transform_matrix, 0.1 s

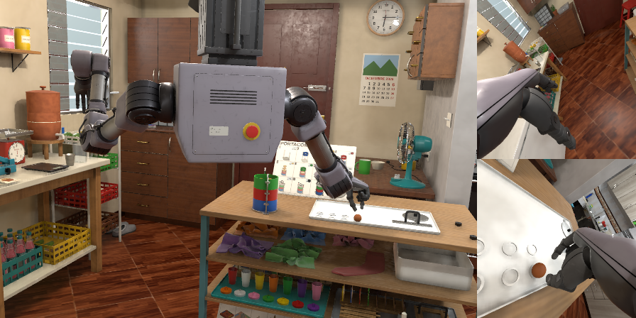R 431 -679 849, -27 -16 -95, 33 -94 7, 19, tips 15 23 124, 23 70 125, 5 43 74, -11 40 66, -27 38 59. L 592 425 1214, 0 0 -100, -100 0 0, 96, tips 15 12 123, 26 -105 124, 5 -106 125, -16 -106 122, -40 -102 103. Base. Camera -1181 236 1357, 96 -22 -18, -22 -97 4
right matrix: 0.907 0.326 -0.265 0.431 0.292 -0.943 -0.160 -0.679 -0.302 0.068 -0.951 0.849; gripper: 0.019; thumb: 0.015 0.023 0.124; index: 0.023 0.070 0.125; middle: 0.005 0.043 0.074; ring: -0.011 0.040 0.066; little: -0.027 0.038 0.059
left matrix: 0.000 -1.000 0.000 0.592 -1.000 0.000 0.000 0.425 0.000 0.000 -1.000 1.214; gripper: 0.096; thumb: 0.015 0.012 0.123; index: 0.026 -0.105 0.124; middle: 0.005 -0.106 0.125; ring: -0.016 -0.106 0.122; little: -0.040 -0.102 0.103
base: 0.000 0.000 0.000

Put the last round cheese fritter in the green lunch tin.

right matrix: 0.907 0.327 -0.264 0.432 0.292 -0.943 -0.162 -0.679 -0.302 0.070 -0.951 0.848; index: 0.022 0.070 0.125; middle: 0.005 0.044 0.074
